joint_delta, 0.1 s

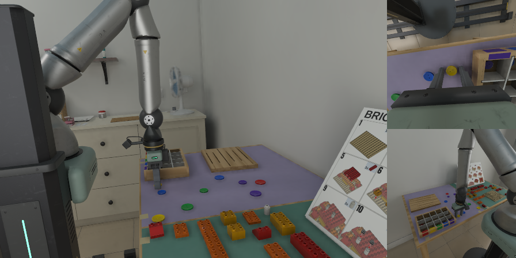R joints 75 40 2 142 30 -2 -10, 125 -288 12, 0 0 -100, 100 -7 0, 37. Torso joints 539. Base. Camera -727 -252 369, 96 -19 -21, -21 -98 -6

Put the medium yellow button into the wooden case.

R500500500500500500500486 B500500500
